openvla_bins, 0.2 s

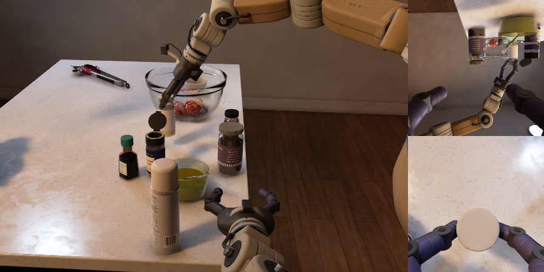R -102 -96 1224, -50 70 51, 31 -40 86, 31, tips 0 -23 145, 0 25 146. L 69 108 833, 1 -29 96, -100 -1 1, 67, tips 0 42 146, 0 -42 146. Camera 581, 1 -90 -43

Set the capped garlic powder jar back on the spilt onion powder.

128 140 134 128 128 128 34 128 128 128 128 128 128 128 128 128 128 128 128 135 128 128 128 128 128 128
